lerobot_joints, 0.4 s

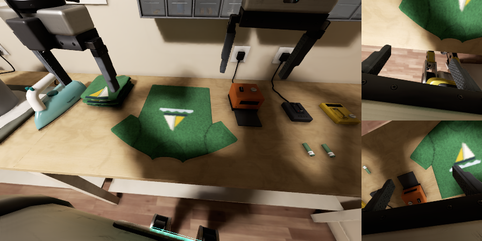R joints 122 27 -93 96 -60 98 -110, 395 -79 301, 0 0 -100, 0 100 0, 110. L joints -13 124 38 123 -51 89 -132, 310 259 278, 0 0 -100, 0 -100 0, 110. Torso joints 438. Base. Head 12 49. Camera 116 16 428, 64 14 -76, 21 -98 0
{"right_j1.pos": 122.3, "right_j2.pos": 27.1, "right_j3.pos": -93.2, "right_j4.pos": 95.8, "right_j5.pos": -60.1, "right_j6.pos": 98.3, "right_j7.pos": -109.7, "right_grip.pos": 100, "left_j1.pos": -12.7, "left_j2.pos": 123.9, "left_j3.pos": 38.1, "left_j4.pos": 122.9, "left_j5.pos": -50.6, "left_j6.pos": 88.8, "left_j7.pos": -132.2, "left_grip.pos": 100, "t1.pos": 438.2, "forward.pos": 0.0, "left.pos": 0.0, "turn_left.pos": 0.0, "pan.pos": 12.0, "tilt.pos": 49.0}

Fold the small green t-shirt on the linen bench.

{"right_j1.pos": 122.3, "right_j2.pos": 27.0, "right_j3.pos": -93.2, "right_j4.pos": 95.7, "right_j5.pos": -60.1, "right_j6.pos": 98.3, "right_j7.pos": -109.7, "right_grip.pos": 100, "left_j1.pos": -12.7, "left_j2.pos": 123.8, "left_j3.pos": 38.1, "left_j4.pos": 122.9, "left_j5.pos": -50.7, "left_j6.pos": 88.8, "left_j7.pos": -132.2, "left_grip.pos": 100, "t1.pos": 438.2, "forward.pos": 0.0, "left.pos": 0.0, "turn_left.pos": -11.3, "pan.pos": 12.0, "tilt.pos": 49.1}
